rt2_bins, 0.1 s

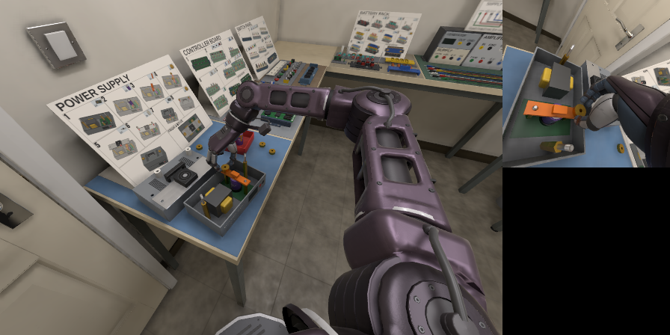R 494 -178 93, 0 0 -100, 6 100 0, 25, tips 13 21 105, 20 58 106, 5 59 106, -8 34 55, -18 33 49. Base. Head -31 46. Camera 120 -44 482, 60 -36 -72, -51 -86 0

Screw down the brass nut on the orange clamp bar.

0 129 128 127 129 128 151 175 128 128 128 128 128 128 128 128 128 128 128 128 128 128 129 128 128 128 128 128
